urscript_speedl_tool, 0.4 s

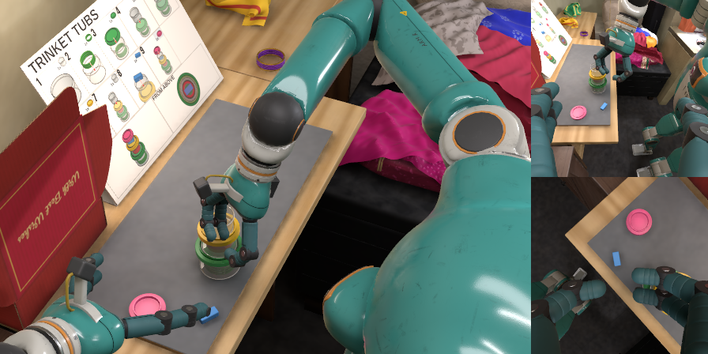R -59 896 773, -33 93 -16, -45 0 89, 25, tips 0 -22 129, 12 20 130, -12 21 130. L -138 743 577, 45 43 79, 88 -7 -47, 126, tips 0 75 145, 12 -74 147, -12 -74 147. Base. Camera 1048, 0 70 72, 100 -1 0

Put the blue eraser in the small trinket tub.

speedl(in_tool([-0.004, -0.008, 0.019, 0.10, -0.01, -0.24]), a=5) # right
rq_move(204) # right
set_thumb([0.000, 0.000, 0.000]) # right
set_index([0.000, 0.003, 0.000]) # right
set_middle([0.000, 0.000, 0.000]) # right
speedl(in_tool([0.000, 0.000, 0.000, 0.00, 0.00, 0.00]), a=5) # left
rq_move(0) # left
set_thumb([0.000, 0.000, 0.000]) # left
set_index([0.000, 0.000, 0.000]) # left
set_middle([0.000, 0.000, 0.000]) # left
set_base([0.000, 0.000, 0.000])
